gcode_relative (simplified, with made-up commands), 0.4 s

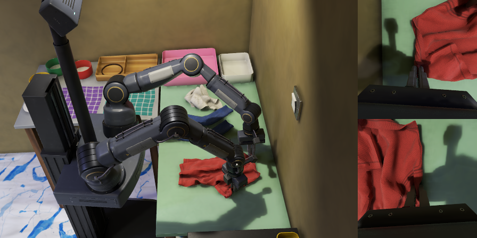R 571 -65 14, 3 10 -99, 60 -79 -6, 8. L 643 112 34, 6 -10 -99, -99 -14 -5, 4. Base. Camera 527 -1093 1368, -12 72 -68, 99 11 -6

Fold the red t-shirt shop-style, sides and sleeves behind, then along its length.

T1 G91 G1 X-2.4 Y2.9 Z-0.3 A0.1 B0.0 C0.1 S2.6
T2 G91 G1 X0.0 Y0.0 Z0.0 A0.0 B0.0 C0.0 S0.0
